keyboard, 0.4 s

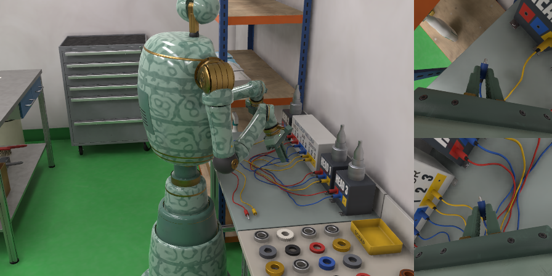R 314 810 1687, 40 91 -6, -49 16 -86, 12. L 251 813 2136, 12 91 40, 68 22 -70, 12. Base. Camera 908, 0 39 92, 100 0 0

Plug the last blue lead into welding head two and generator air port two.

R> d29 f2 w78 i3 q16 l1 x12 L> d41 f1 w5 i3 e15 j2 x12
